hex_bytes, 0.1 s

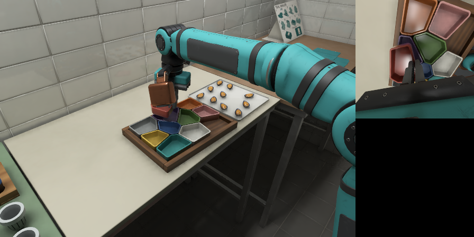R -16 447 738, -1 100 0, 94 1 -33, 5. Camera 539, 0 57 82, 100 0 0

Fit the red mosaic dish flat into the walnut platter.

84B94D800802800913FFF
